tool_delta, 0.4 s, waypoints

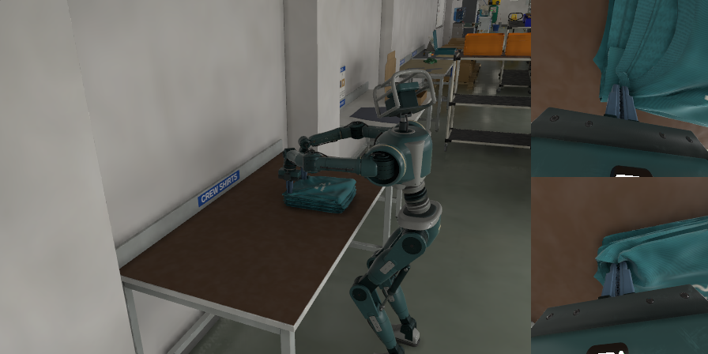R 174 949 2377, -3 100 1, 91 3 -41, 4. L 83 948 2192, -3 100 1, 91 4 -41, 3. Base. Camera 1829, -2 37 93, 100 5 0

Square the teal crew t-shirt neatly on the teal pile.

R500503500500500500496 L500503502500500500497 B500500500
